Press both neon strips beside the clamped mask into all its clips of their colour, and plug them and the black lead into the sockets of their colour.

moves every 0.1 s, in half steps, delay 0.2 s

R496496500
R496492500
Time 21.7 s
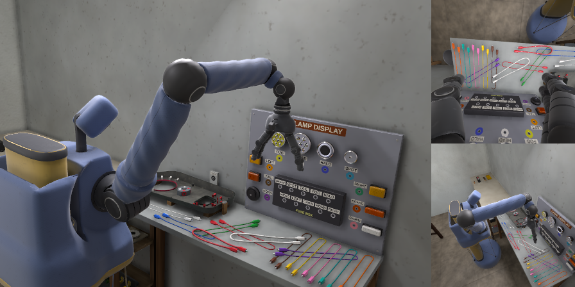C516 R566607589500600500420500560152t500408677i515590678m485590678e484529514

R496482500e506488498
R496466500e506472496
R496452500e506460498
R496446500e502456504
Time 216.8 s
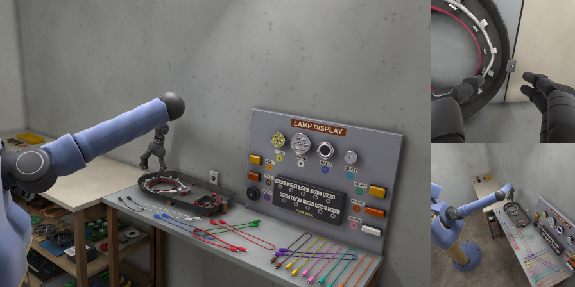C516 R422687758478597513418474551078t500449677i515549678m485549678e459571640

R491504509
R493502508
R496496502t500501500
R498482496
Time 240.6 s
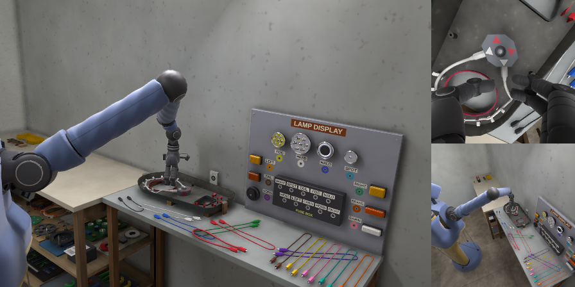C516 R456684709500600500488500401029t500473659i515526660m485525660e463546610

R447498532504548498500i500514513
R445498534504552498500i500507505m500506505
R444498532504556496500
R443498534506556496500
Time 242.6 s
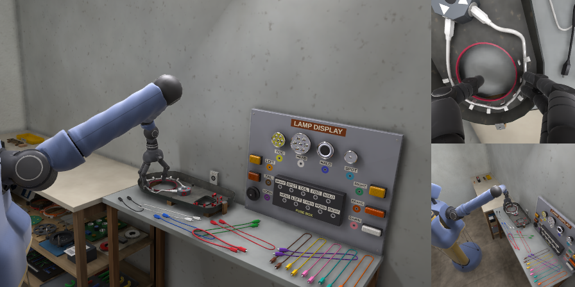C516 R432688726507600504417508445077t500449676i515549678m485549678e457552628

R502506500
R498506498
R496502498m500498501
R496496496i500500501
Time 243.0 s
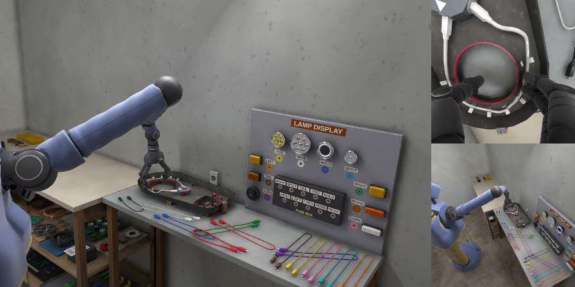C516 R433690727506600504417508445078t500449676i515550677m485551678e458554629

R498482498
R498470498
R498466498
R498470496
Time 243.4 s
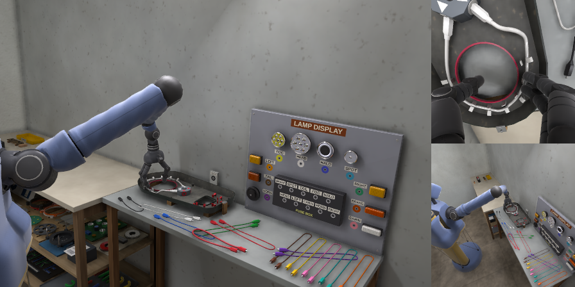C516 R433688727506600504417508445078t500449676i515550678m485549678e458553629

R498482498
Rm500501500
R500498498
hold
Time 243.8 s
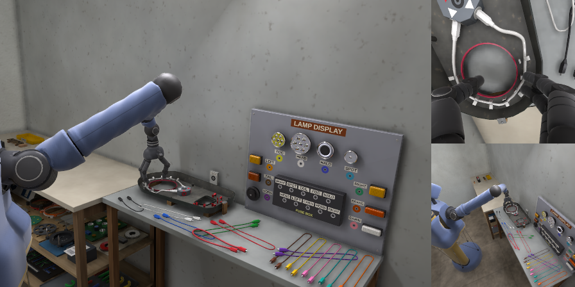C516 R432684727507600505417508445077t500449676i515550678m485549678e457551627

R498496496
hold
R496496496502506500500t500491501i500508500m500508500
R496496494502516500500t500485501i500514500m500514500
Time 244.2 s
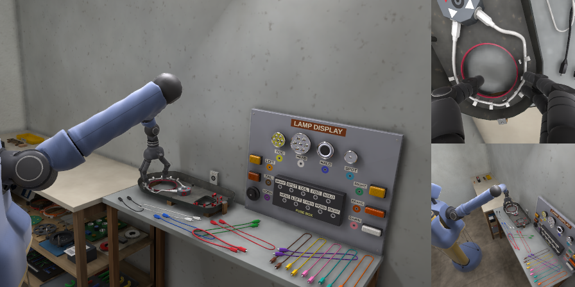C516 R433684727507600505417508445078t500449676i515550678m485549678e457551627

R499496488504530500500t500487500
R497496484506548500500
R497498480508566501500
R498500476508576501500
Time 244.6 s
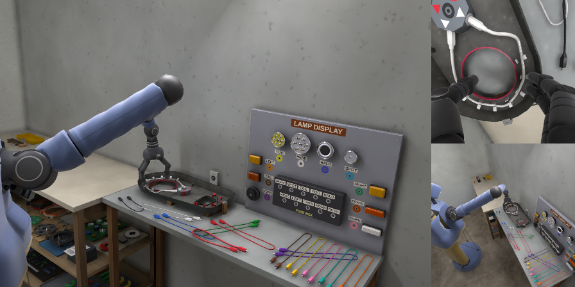C516 R432684725508600506409509460103t500436677i515562678m485562679e459552626

R498500474510580503500
R496500472512580505500
R498498474512582505500
R498500474512582503500
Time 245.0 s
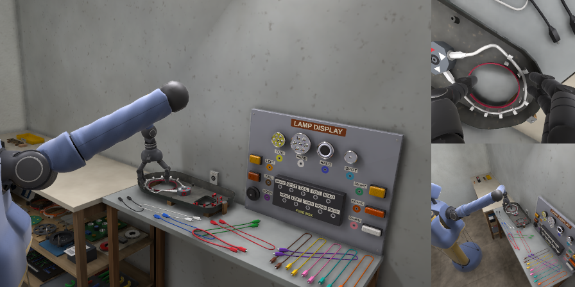C516 R432684720510599508402509518105t500435677i515563678m485563678e464557621

R496500476510578503500
R496500478510570505500e509508489
R497498482510556505500e499488490
R499496486506538502500
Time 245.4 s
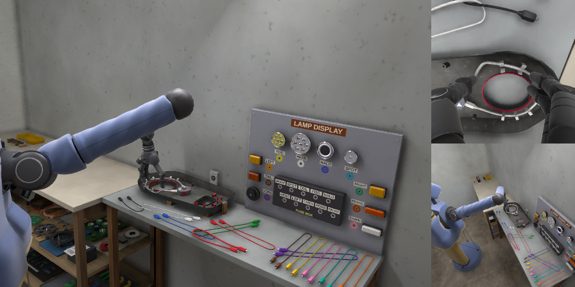C516 R432685715513599510429502571105t500435677i515563678m485563678e470563617

R499496490502522502500
hold
hold
hold
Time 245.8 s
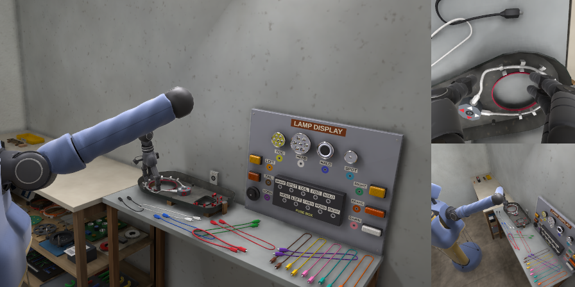C516 R432685713513599511450497586105t500435677i515563678m485563678e470562615

R498496498
R498500498
R500506498
R502514500498498502500
R504520500496498506500
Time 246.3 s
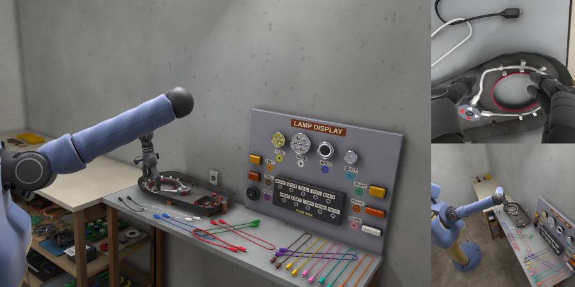C516 R432686713513599511449497586105t500435677i515563678m485563678e470562615

R504522500498498506500
R502516498498498504500
R500508498
hold
